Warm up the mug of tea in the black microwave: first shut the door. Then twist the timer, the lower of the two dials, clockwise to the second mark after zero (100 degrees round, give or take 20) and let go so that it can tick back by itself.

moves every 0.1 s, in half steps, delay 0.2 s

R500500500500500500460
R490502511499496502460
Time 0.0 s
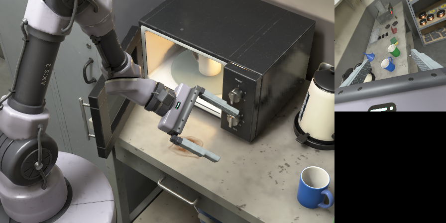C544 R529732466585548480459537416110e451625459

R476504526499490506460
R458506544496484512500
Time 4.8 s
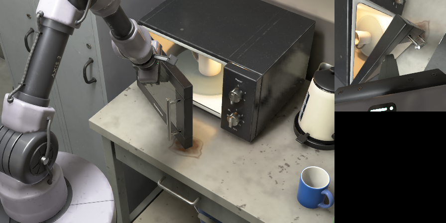C544 R494761551528584547492551414000e452636480

R556498540510502489500
R543496535509500491500
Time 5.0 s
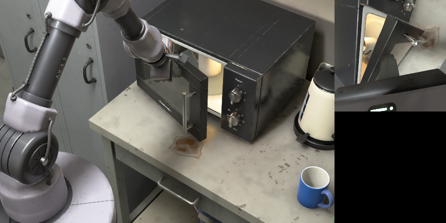C544 R503761556531581550493555417000e455640483

R534498531508500493500
R524500523505500494500
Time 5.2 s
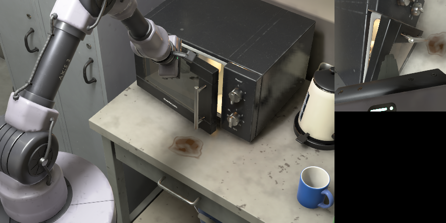C544 R508761561534578553494557418000e458643484

R516498517505500496500
R508498511504500497500
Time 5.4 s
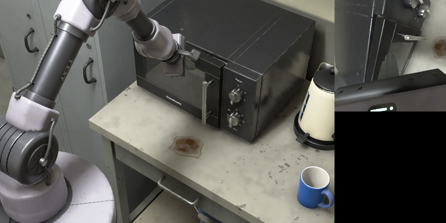C544 R512761564536576554496560420000e460645486

hold
hold
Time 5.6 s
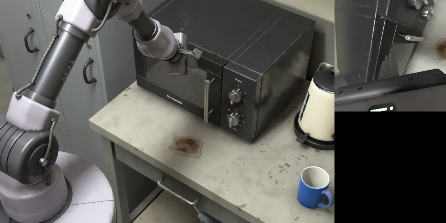C544 R513760565537575555496561420000e460647486

hold
R490502484501494494500
R483508467501488485500
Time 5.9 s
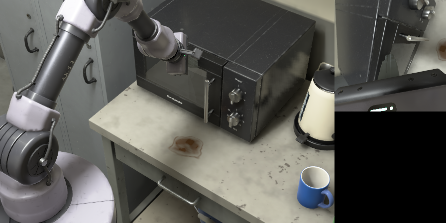C544 R513760565537574556497561421000e460647487

R484520447502484479500
R493536434500482473500
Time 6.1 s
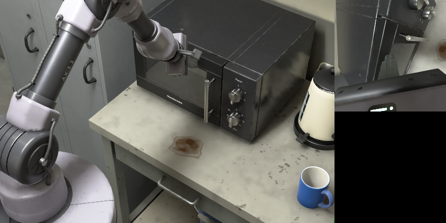C544 R512761564537574556499561421000e460646486

R508550432500482469500
R520558438501484467500
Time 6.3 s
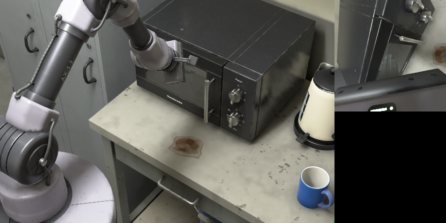C544 R510762558540570559509561421000e461646485

R528560445501486467500
R533560452504488466540
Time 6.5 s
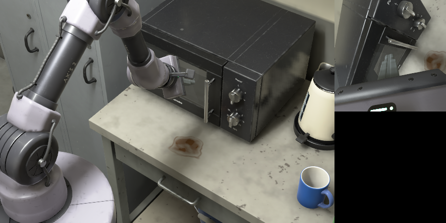C544 R511768551543565562522559423000e464649486

R537558458505488464540
R541554465505490464540
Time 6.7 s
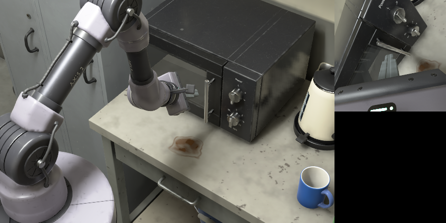C544 R514774545547559565533556424000e470656487

R540550471506492462540
R539546477506492462540
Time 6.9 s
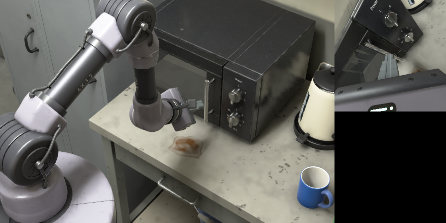C544 R518780540551552568544552427000e477666488

R536542482507494463539
R536538487507494463500
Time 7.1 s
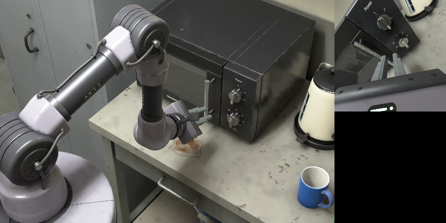C544 R522786537556543571554546429027e483676487

R535534493509494464500
R533528497510496463500
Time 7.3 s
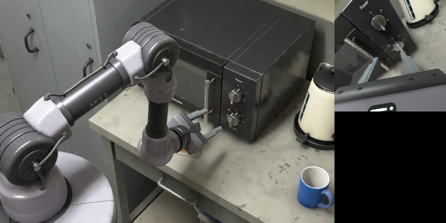C544 R526790535559534573562540432066e488687486

R528522503509496464500
R523516507509496469500
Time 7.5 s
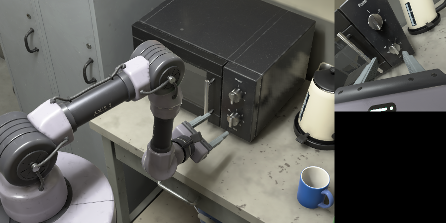C544 R530794535561524576568533435066e491698484

R519508507508496475500
R512504508507498481500
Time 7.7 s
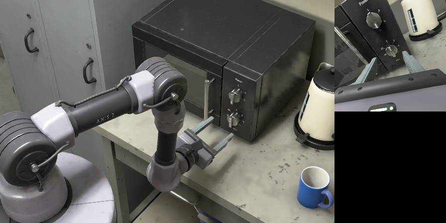C544 R533796535562513577574525437066e492708482

hold
hold
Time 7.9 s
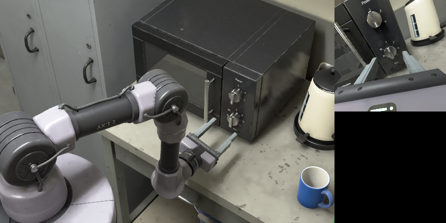C544 R536797536562504579577519439066e492715481

hold
R510496512
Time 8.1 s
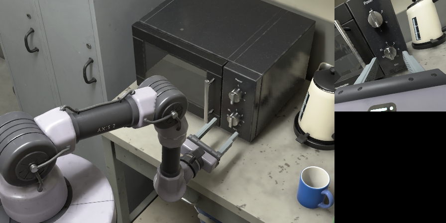C544 R536798536562500579578518439066e491718480

R519494525
R521496529500500500500
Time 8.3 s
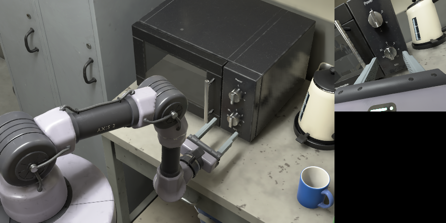C544 R536798536562500579578518439066e491718480

R522498527
R520498526
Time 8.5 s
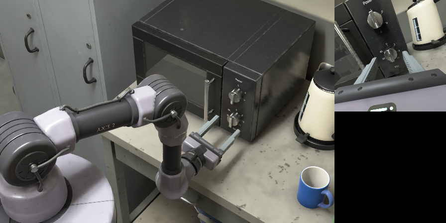C544 R538797539562500579578518439066e491717481

R518498522
R510500512
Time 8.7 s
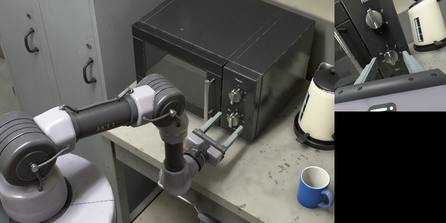C544 R541797542561500579578518440066e490718482

hold
R500500500
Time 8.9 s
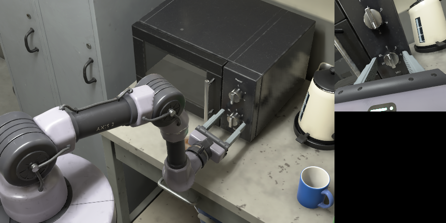C544 R543796545561500579578518440066e490718483

R500500500500500500462
hold
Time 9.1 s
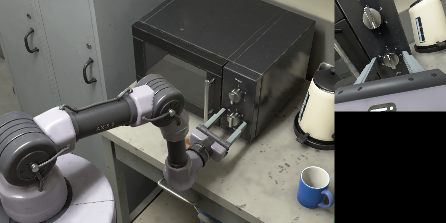C544 R543797545562500579578518439066e490718483

R500500500
hold
hold
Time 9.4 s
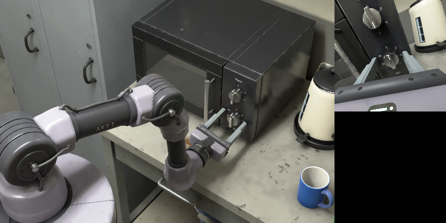C544 R543797545561500579578518439066e490718483

hold
hold
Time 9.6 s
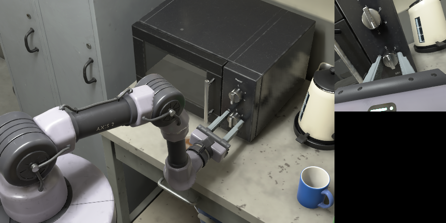C544 R544797545562500578577518439038e490718483

hold
R496498503515498519500
